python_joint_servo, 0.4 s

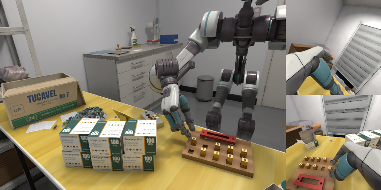R joints 78 26 -28 96 45 -72 48, 879 -79 63, 1 56 -83, 100 -5 -3, 10, tips 21 37 154, 23 79 155, 9 54 92. L joints 120 47 -53 137 32 -104 134, 702 122 468, 76 -48 -44, -59 -79 -15, 119, tips 21 14 152, 30 -130 154, 6 -130 154. Torso joints 275. Camera 1383 66 396, -78 -50 -37, -52 85 -5
right.servo_j([1.353, 0.456, -0.492, 1.672, 0.794, -1.256, 0.831])
right.gripper.move(0.010)
right.move_thumb(0.021, 0.037, 0.154)
right.move_index(0.023, 0.079, 0.155)
right.move_middle(0.009, 0.054, 0.092)
left.servo_j([2.091, 0.821, -0.932, 2.389, 0.555, -1.810, 2.339])
left.gripper.move(0.119)
left.move_thumb(0.021, 0.014, 0.152)
left.move_index(0.030, -0.130, 0.154)
left.move_middle(0.006, -0.130, 0.154)
torso.move(0.275)

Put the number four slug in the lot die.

right.servo_j([1.354, 0.440, -0.502, 1.652, 0.780, -1.241, 0.828])
right.gripper.move(0.009)
